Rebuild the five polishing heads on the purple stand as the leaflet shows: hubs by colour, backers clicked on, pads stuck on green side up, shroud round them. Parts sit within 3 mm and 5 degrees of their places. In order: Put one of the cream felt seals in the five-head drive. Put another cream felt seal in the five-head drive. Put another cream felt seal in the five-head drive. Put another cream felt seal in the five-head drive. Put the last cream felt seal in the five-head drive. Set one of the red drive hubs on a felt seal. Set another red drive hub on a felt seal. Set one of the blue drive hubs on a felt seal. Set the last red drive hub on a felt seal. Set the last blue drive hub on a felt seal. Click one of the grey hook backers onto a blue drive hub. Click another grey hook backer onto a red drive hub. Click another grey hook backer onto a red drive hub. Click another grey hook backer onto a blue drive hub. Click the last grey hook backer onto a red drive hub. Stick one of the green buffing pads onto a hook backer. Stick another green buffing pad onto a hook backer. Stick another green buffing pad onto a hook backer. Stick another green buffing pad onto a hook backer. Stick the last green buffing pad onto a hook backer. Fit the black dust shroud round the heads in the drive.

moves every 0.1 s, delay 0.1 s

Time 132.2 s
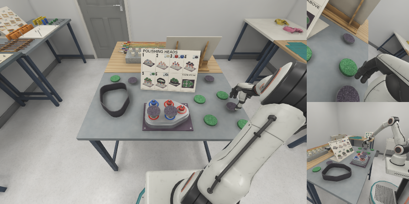C548 R640664396500600500522500598090t521511677i534622678m508622678r486557594l470556584e576547298

R498498499
hold
R499499499
hold
R499504497
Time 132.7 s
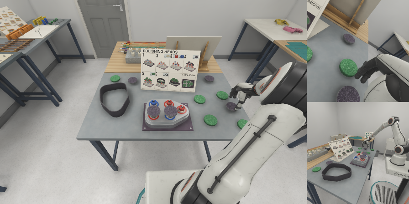C548 R640664396500600500522500598090t521511677i534622678m508622678r486557594l470556584e576547298

R499512494
R500518494
R500518496
R500512498
R499505499
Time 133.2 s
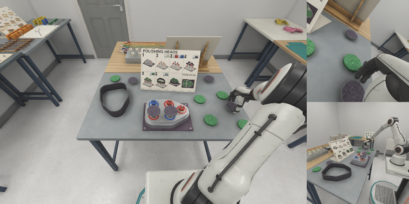C548 R640671394500600500522500598090t521511677i534622678m508622678r486557594l470556584e577549299

R499500499
hold
hold
Rt500504500i500496500m501495500
R499500500
Rt500504500i500496500m500495500
